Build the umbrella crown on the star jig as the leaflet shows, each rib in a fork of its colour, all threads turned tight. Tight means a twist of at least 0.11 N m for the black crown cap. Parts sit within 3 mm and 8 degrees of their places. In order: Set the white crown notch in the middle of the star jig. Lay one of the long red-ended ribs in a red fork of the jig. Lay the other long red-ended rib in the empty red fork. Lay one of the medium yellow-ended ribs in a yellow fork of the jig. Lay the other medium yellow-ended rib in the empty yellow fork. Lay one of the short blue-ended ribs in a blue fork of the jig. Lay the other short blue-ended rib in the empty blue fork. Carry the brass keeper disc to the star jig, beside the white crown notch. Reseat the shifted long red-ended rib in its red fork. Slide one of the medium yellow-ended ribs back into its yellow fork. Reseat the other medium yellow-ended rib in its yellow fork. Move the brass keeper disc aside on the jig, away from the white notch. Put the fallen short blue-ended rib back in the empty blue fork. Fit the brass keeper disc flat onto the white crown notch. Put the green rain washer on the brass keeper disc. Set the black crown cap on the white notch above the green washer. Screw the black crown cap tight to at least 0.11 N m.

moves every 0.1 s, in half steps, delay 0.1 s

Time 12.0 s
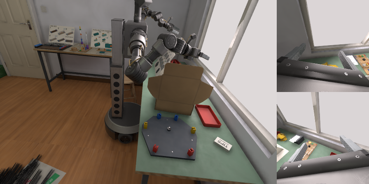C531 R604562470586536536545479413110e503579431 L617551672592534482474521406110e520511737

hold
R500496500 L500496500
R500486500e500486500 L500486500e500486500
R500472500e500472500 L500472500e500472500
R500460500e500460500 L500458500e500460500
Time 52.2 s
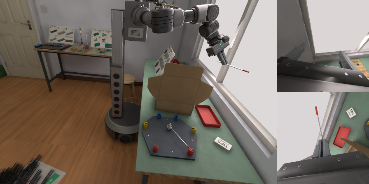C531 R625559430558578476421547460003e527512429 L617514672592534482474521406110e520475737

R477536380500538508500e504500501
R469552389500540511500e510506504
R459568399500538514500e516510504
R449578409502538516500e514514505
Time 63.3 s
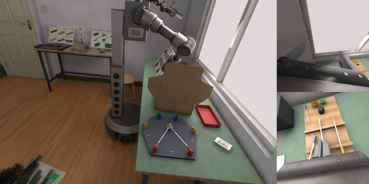C531 R607650539567575495494499400003e586552494 L617514672592534482474521406110e520475737

R506446494
R511430486499502501500
R525418471500502503500
R542408454499504504500
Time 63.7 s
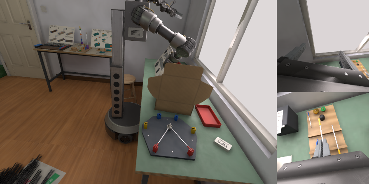C531 R609637536565575495493499400003e580551480 L617514672592534482474520406110e520475737

R549404441499504504500e482466441
R546404430e491438444
R539402426500504500500
R533404423501504501500
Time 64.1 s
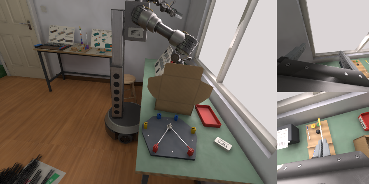C531 R619616523564577493491499400003e577540467 L617514672592534482474521406110e520475737

R526406419503504500500
R521406418503504497500
R519406415
R516408412503502497500
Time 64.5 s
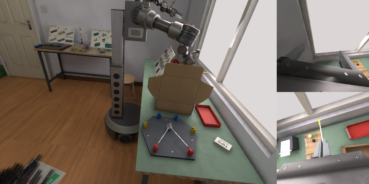C531 R623596505564576493488501401003e567526452 L617514672592534482474521406110e520475737

R513408409503502497500
R510410407503504497500
R507414404503504497500
R506418399503504497500
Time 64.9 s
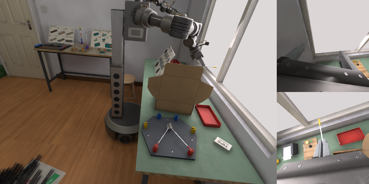C531 R625578486566575493486503401003e549516438 L617514672592534482474521406110e520475737

R504422398
R504426395501504496500
R501434392
R498440390501506499500
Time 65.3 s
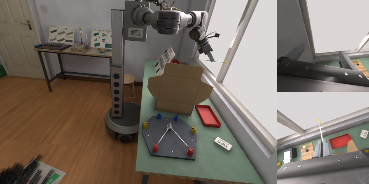C531 R626563464567574493484505401003e532512431 L617514672592534482474521406110e520475737

R497448385500506500500
R495460381499506501500
R495476378499506501500
R494492377499508501500
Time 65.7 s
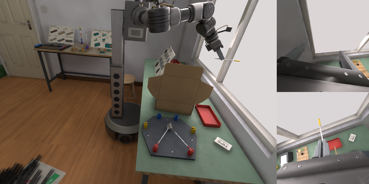C531 R625554439566575490480505402003e522511428 L617514672592534482474521406110e520475737

R491512377497508503500
R488530383497508503500
R486554391497508503500
R483572403497506503500
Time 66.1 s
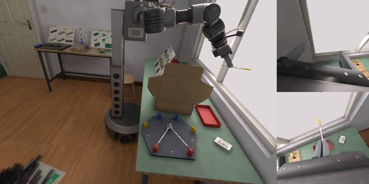C531 R622560415563576486475504403003e518512427 L617514672592534482474521406110e520475737

R479588415497504503500
R473598427497504503500
R468606441
R463610452499500501500
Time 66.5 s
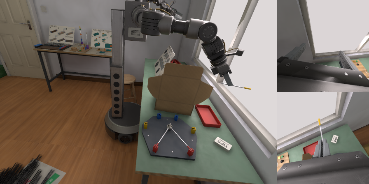C531 R617579399561577484472502404003e516515427 L617514672592534482474521406110e520475737

R456610462500496500500
R449610472501494499500
R439608482501494499500
R429606493501492499500
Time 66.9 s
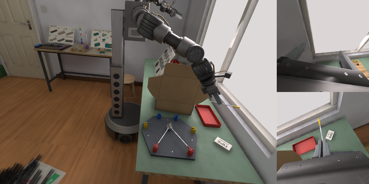C531 R607602392562577486476502403003e514519427 L617514672592534482474521406110e520475737

R418598501500490497500
R411588508500488497500
R403580517499486499500
R400572520497486497500
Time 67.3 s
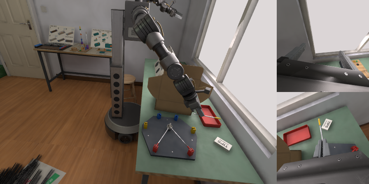C531 R589621393564576491484502401003e510522427 L617514672592534482474521406110e520475737

R404562524497486497500
R417554522497488500500
R445550516497492500500e514526503
R469552509e524540507
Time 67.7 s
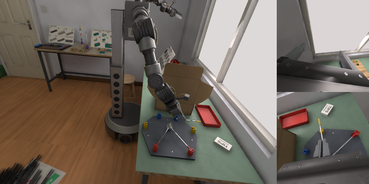C531 R571633397565576495492500400003e509526427 L617514672592534482474521406110e520475737

R493548504
R493548502
R499536501500500500500
R499522501
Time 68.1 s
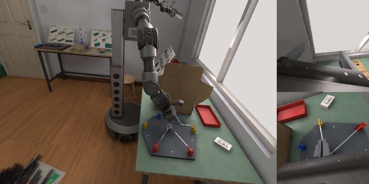C531 R570642398565576495493500400003e514535429 L617514672592534482474521406110e520475737

R500510500
hold
hold
hold
hold
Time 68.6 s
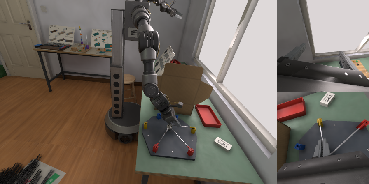C531 R570644398565576495493500400003e514536430 L617514672592534482474521406110e520475737

hold
R500502500503498500500
R500504500
R500508500
R499510501
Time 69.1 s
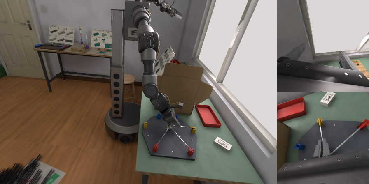C531 R570645398565576496493501400003e515538430 L617514672592534482474521406110e520475737

R499512501
R500512500
hold
hold
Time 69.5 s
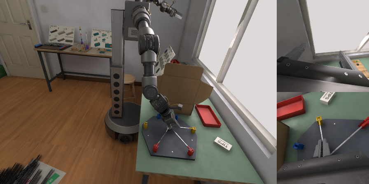C531 R570647398565575496493501400003e515540431 L617514672592534482474521406110e520475737

hold
R499500501501500501512
hold
hold
hold
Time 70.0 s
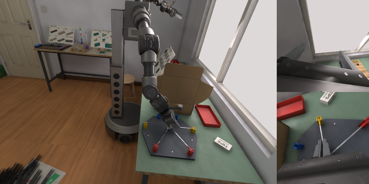C531 R570647398565576497493501400015e515540431 L617514672592534482474521406110e520475737

hold
hold
R500492500
R501478499
R507462496
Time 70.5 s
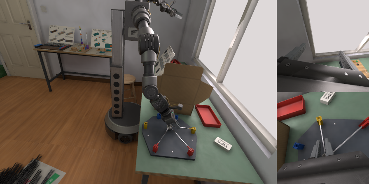C531 R570645398565576497493501400015e515538430 L617514672592534482474521406110e520475737

R515448493497502500500
R538444484496504501503
R567452471496508501500
R593460462497510503500
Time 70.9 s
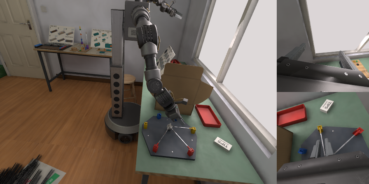C531 R578634395565576493490499400018e513529428 L617514672592533482474521406110e520475737

R607460459497512503500
R610450464497512503500
R606440472497512503500
R600428483499510501500
